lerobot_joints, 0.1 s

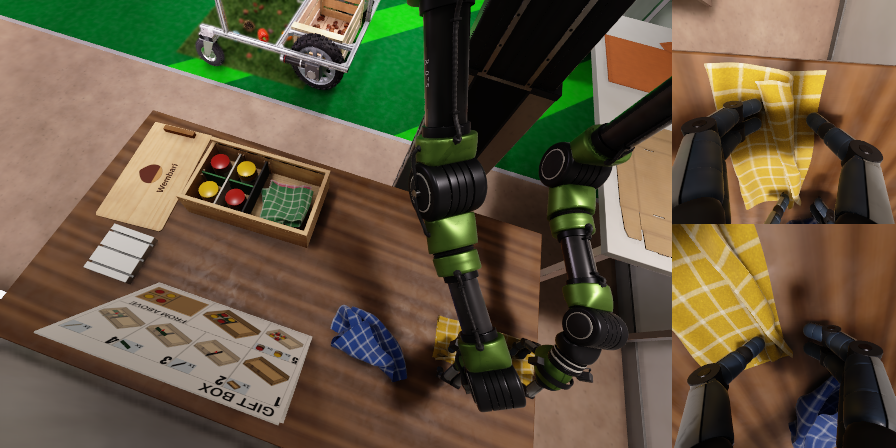R joints -36 36 40 24 -100 43, 499 126 25, 11 0 -99, 98 -14 11, 42, tips 0 -30 145, 12 29 146, -12 29 146. L joints 14 -11 100 12 -49 162, 453 295 18, 2 -1 -100, 100 1 2, 49, tips 0 34 146, 12 -33 146, -12 -33 147. Torso joints 718. Base. Camera 618 -184 813, -41 -8 -91, -35 94 7
{"right_j1.pos": -36.0, "right_j2.pos": 35.6, "right_j3.pos": 40.1, "right_j4.pos": 23.7, "right_j5.pos": -99.8, "right_j6.pos": 43.0, "right_grip.pos": 33, "right_thumb_x.pos": 0.0, "right_thumb_y.pos": -30.2, "right_thumb_z.pos": 145.1, "right_index_x.pos": 11.5, "right_index_y.pos": 29.1, "right_index_z.pos": 146.2, "right_middle_x.pos": -11.5, "right_middle_y.pos": 28.9, "right_middle_z.pos": 146.2, "left_j1.pos": 14.1, "left_j2.pos": -11.5, "left_j3.pos": 100.4, "left_j4.pos": 12.3, "left_j5.pos": -49.0, "left_j6.pos": 161.7, "left_grip.pos": 39, "left_thumb_x.pos": 0.0, "left_thumb_y.pos": 33.9, "left_thumb_z.pos": 145.7, "left_index_x.pos": 11.5, "left_index_y.pos": -32.6, "left_index_z.pos": 146.3, "left_middle_x.pos": -11.5, "left_middle_y.pos": -32.6, "left_middle_z.pos": 146.5, "t1.pos": 717.6, "forward.pos": 0.0, "left.pos": 0.0, "turn_left.pos": 0.0}

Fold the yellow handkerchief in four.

{"right_j1.pos": -36.8, "right_j2.pos": 34.2, "right_j3.pos": 43.4, "right_j4.pos": 22.0, "right_j5.pos": -98.1, "right_j6.pos": 43.6, "right_grip.pos": 33, "right_thumb_x.pos": 0.0, "right_thumb_y.pos": -30.2, "right_thumb_z.pos": 145.1, "right_index_x.pos": 11.5, "right_index_y.pos": 29.2, "right_index_z.pos": 146.1, "right_middle_x.pos": -11.5, "right_middle_y.pos": 29.0, "right_middle_z.pos": 146.2, "left_j1.pos": 14.1, "left_j2.pos": -11.5, "left_j3.pos": 100.4, "left_j4.pos": 12.4, "left_j5.pos": -48.9, "left_j6.pos": 161.6, "left_grip.pos": 40, "left_thumb_x.pos": 0.0, "left_thumb_y.pos": 34.6, "left_thumb_z.pos": 145.4, "left_index_x.pos": 11.5, "left_index_y.pos": -32.6, "left_index_z.pos": 146.2, "left_middle_x.pos": -11.5, "left_middle_y.pos": -33.0, "left_middle_z.pos": 146.5, "t1.pos": 717.6, "forward.pos": 0.1, "left.pos": 0.0, "turn_left.pos": 0.0}
